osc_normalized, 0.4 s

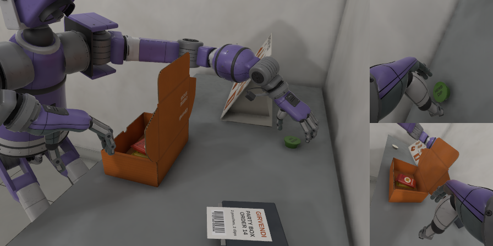R 399 -112 1012, 6 16 -98, 33 93 17, 80, tips 15 -1 124, 21 94 125, 4 94 125, -13 94 122. L 673 448 901, 6 34 -94, -98 17 0, 80, tips 14 1 124, 21 -94 125, 4 -95 125, -12 -95 122. Base. Camera 839 -364 1336, -52 71 -47, 81 59 0

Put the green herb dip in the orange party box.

[0.000, 0.000, 0.000, 0.000, 0.000, 0.000, -0.68, 0.000, 0.000, 0.000, 0.000, 0.000, 0.000, 0.000, 0.000, 0.000, 0.000, 0.000, 0.000, 0.000, 0.009, -0.181, 0.000, 0.000, 0.000, -0.32, 0.001, -0.041, 0.000, 0.000, 0.051, 0.000, 0.000, 0.041, 0.000, 0.000, 0.041, 0.000, 0.000, 0.000, 0.000]
